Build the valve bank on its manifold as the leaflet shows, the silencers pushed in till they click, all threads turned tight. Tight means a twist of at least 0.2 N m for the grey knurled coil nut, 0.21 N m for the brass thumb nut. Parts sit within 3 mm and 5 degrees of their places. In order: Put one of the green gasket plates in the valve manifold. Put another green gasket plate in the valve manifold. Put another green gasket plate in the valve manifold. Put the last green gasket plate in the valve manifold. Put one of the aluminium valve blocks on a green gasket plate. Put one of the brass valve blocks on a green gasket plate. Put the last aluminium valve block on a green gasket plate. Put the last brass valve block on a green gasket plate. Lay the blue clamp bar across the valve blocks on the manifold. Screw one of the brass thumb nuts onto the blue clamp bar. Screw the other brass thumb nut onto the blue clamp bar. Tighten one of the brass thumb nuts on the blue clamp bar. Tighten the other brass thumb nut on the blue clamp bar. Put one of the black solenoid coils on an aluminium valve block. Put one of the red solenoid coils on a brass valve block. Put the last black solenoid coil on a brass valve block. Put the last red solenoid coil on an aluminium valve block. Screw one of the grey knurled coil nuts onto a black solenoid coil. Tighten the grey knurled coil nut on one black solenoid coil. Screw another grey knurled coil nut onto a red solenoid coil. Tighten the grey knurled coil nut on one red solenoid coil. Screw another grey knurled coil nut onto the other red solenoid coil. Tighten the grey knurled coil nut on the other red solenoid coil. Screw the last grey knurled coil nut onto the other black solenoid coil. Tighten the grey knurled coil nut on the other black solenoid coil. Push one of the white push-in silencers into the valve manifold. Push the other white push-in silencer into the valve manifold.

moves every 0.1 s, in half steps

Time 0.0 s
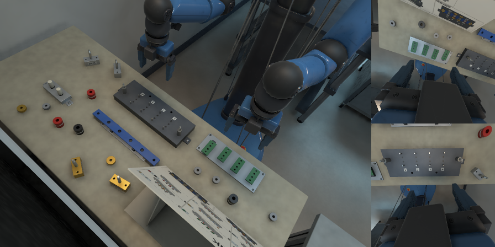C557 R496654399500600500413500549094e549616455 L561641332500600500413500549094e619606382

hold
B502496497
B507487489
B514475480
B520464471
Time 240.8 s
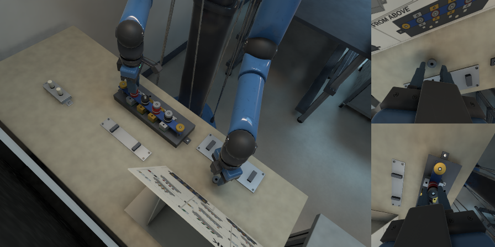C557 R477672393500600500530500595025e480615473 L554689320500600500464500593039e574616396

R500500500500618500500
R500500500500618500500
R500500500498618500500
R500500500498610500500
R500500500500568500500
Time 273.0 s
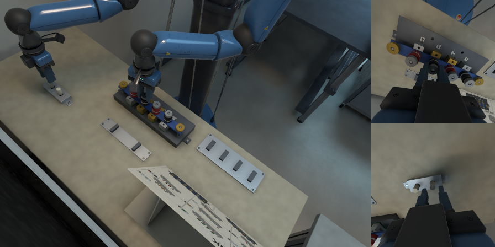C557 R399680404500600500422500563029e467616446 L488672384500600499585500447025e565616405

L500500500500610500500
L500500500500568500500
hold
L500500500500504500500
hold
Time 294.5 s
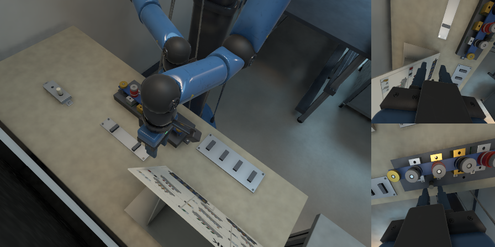C557 R510671383500600499422501563024e479617457 L501649323500600500556500583034e553609381

R417460513
R404482514
R398496515
R396504517
R396504517
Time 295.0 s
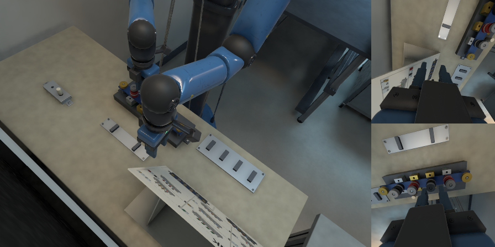C557 R484666386501600500422501563029e479616466 L501649323500600500556500583034e553609381

R396504515
R396502515
R396502515
R396504515
R396504517
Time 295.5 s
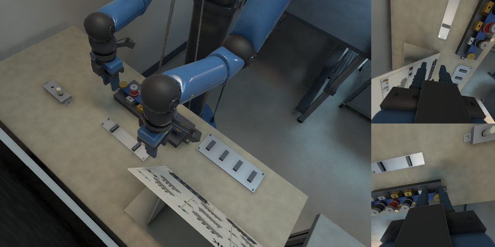C557 R456666390501600499422501563029e484616465 L501649323500600500556500583034e553609381

R396504517
R394502515
R394502515
R396504515
R398504515
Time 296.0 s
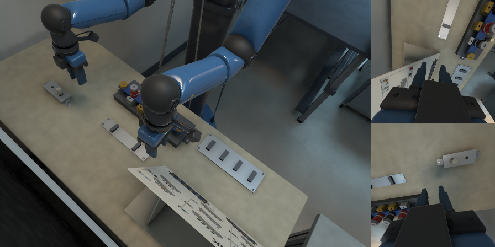C557 R428667394501600499422501563029e480617454 L501649323500600500556500583034e553609381

R404512516
R415524513
R441542509
R465552505
R486546503
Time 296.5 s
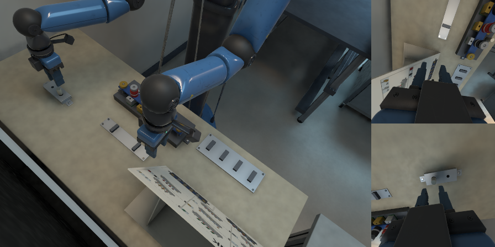C557 R409676397501600500422501563029e471616447 L501649323500600500556500583034e553609381

R496532502
R500516502
hold
hold
hold
hold
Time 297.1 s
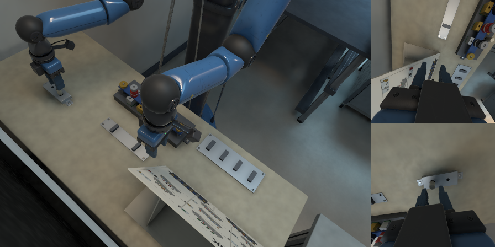C557 R408680397500600500422500563029e471616447 L501649323500600500556500583034e553609381

R500506496
R499514492
R499524494
R498534498
R500534500
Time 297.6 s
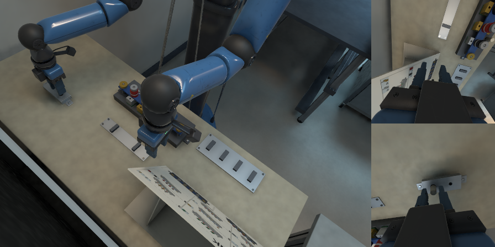C557 R408686396500600500422500563029e470616446 L501649323500600500556500583034e553609381

R500524500
R500512500
hold
hold
R500500500500502500478
hold
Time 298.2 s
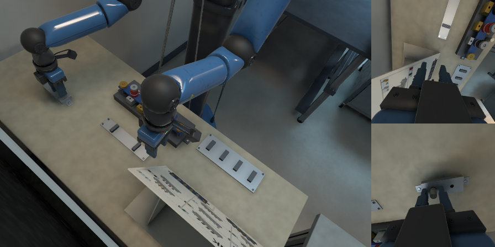C557 R408689396500600500423500563029e469616445 L501649323500600500556500583034e553609381

hold
hold
hold
hold
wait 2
R502476500
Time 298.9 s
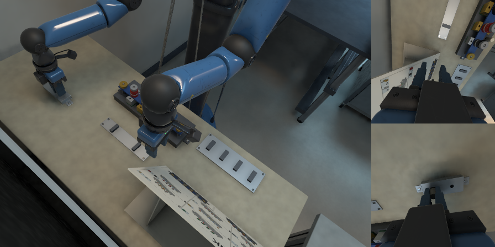C557 R408689396500600500423500563014e469616445 L501649323500600500556500583034e553609381

R508450501
R534438503
R566438504
R590448504
R604462505
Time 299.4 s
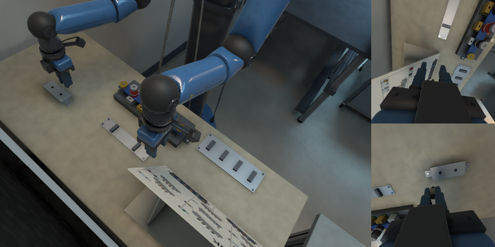C557 R421674396499600500423500563014e478617452 L501649323500600500556500583034e553609381

R608470503
R608472503
R608472505
R608470505
R608470505
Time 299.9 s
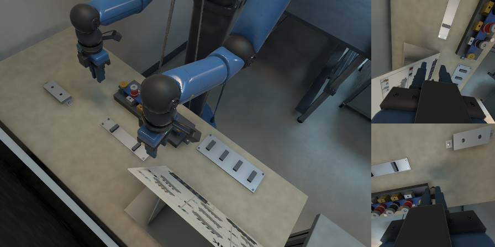C557 R450666397499600500423500563014e487616468 L501649323500600500556500583034e553609381

R608470505
R608472503
R608478503
R602494505
R594514504
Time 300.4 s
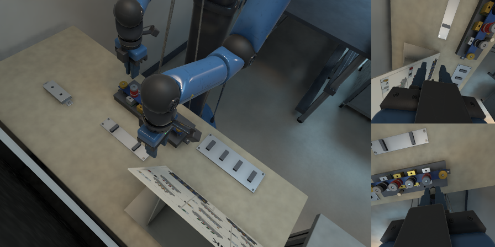C557 R479659399499600499423500563014e480614478 L501649323500600500556500583034e553609381

R574536504
R550552502
R530564501
R518566502
R508552501
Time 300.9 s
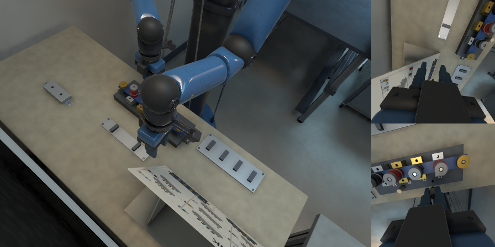C557 R491674399500600500423500563014e475614478 L501649323500600500556500583034e553609381

R502536500
R500518500
R500506502
hold
hold
hold
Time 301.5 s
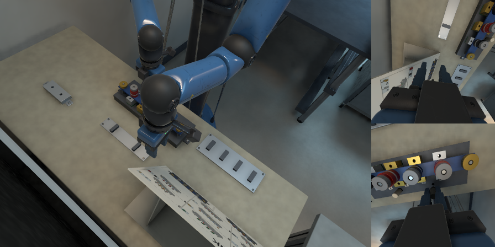C557 R492679400500600500423500563014e475614478 L501649323500600500556500583034e553609381

R500512500
R500526500502498500500
R502526500
R502520500
R500516500
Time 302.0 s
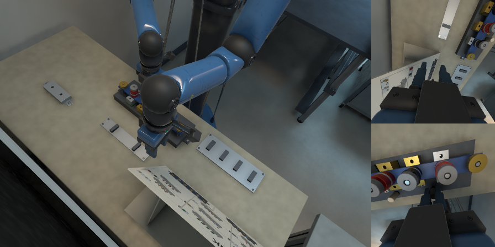C557 R492684400500600501422500563014e475614476 L501649323500600500556500583034e553609381

R500516502
hold
hold
hold
R500506502
R500512502
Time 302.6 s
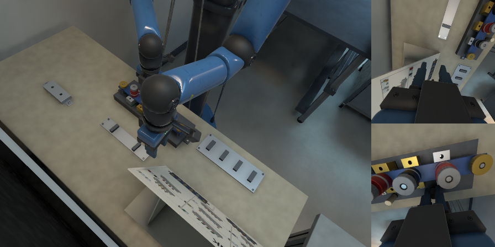C557 R492686399500600500422500563014e475614476 L501649323500600500556500583034e553609381

R500516502
R500520502
hold
hold
R502512502
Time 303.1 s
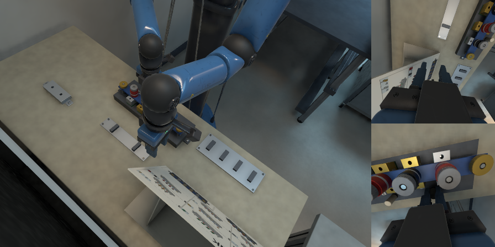C557 R492686399500600500422500563014e475614476 L501649323500600500556500583034e553609381

R502504502
R502500502
R502494502
hold
hold
R502494502500500500510
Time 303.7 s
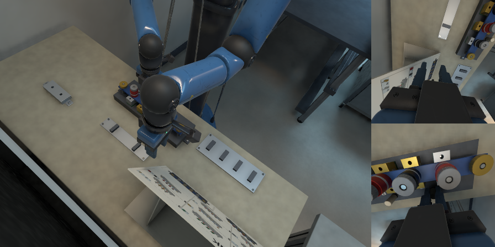C557 R492686399500600500422500563014e475614477 L501649323500600500556500583034e553609381

hold
R502492502
hold
hold
hold
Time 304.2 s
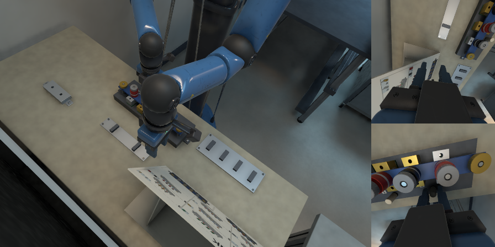C557 R492685400500600500422500563024e475614477 L501649323500600500556500583034e553609381

hold
hold
R500478500
R498452498
R495428492
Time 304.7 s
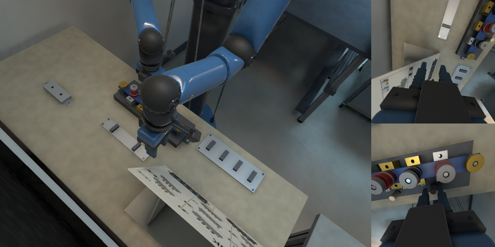C557 R492682400500600500422500563024e475614477 L501649323500600500556500583034e553609381

R490414479500496500540
R480424452500492500540
R468446429502488500540
R461472414502484500540
R458494406500482500532
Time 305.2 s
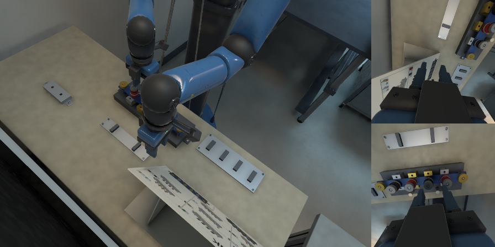C557 R486664388500600500418500557046e479616464 L501649323500600500556500583034e553609381

R456504406500482502500
R456506408500484502500
R461508416500486500500
R468510431498488500500
R480516456498492502500
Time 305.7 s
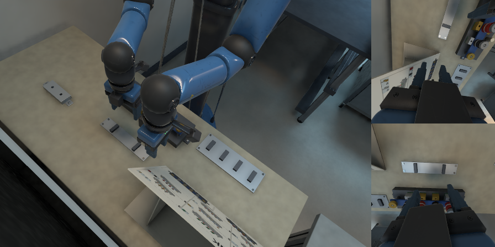C557 R475665363501600501410500544070e479616440 L501649323500600500556500583034e553609381

R492520479500496502500
R499512494
R500502500
hold
hold
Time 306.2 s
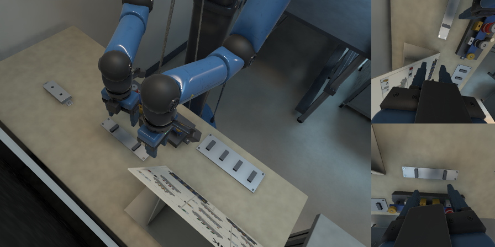C557 R473669358500600501409500541070e479616438 L501649323500600500556500583034e553609381

hold
hold
hold
hold
hold
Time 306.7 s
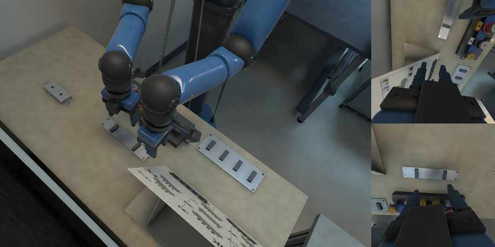C557 R473669358500600500409500541070e479616438 L501649323500600500556500583034e553609381

hold
hold
hold
hold
hold
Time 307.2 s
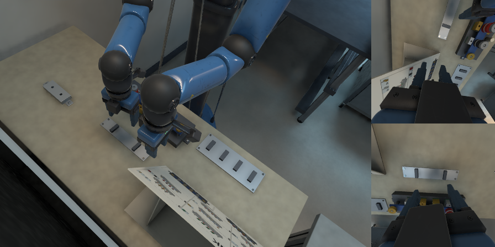C557 R473669358500600500409500541070e479616438 L501649323500600500556500583034e553609381

done
